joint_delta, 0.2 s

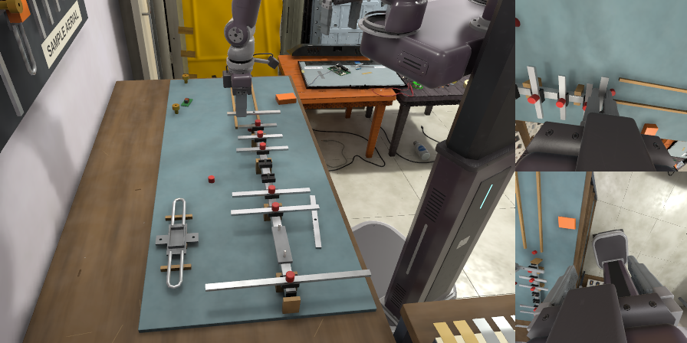R joints -42 35 6 111 0 29 42, 344 67 260, 0 0 -100, 0 -100 0, 94. L joints 43 31 58 77 1 14 20, 310 420 98, 0 -1 -100, 90 -43 0, 11. Torso joints 832. Base. Camera -537 903 667, 66 -42 -63, -53 -85 2

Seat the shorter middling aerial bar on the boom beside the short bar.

R500500500500499500501500 L603469516543467475429489 B500500500
